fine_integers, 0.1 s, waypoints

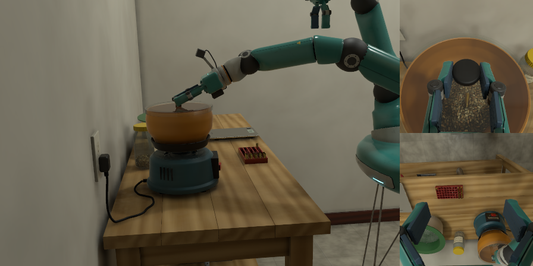R 359 -92 1319, 0 0 -100, 0 100 0, 96. L 832 54 1132, 90 -1 -43, -1 -100 0, 36. Camera 844 1356 1331, -5 -97 -23, -100 6 -4
35892,-9178,131890,-1,-31412,-5,9600,83191,5437,113181,26512,-109,16730,3569

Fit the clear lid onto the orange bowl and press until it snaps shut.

35992,-9123,131886,-1,-31411,-2,9600,83246,5441,111427,26646,80,16676,2674
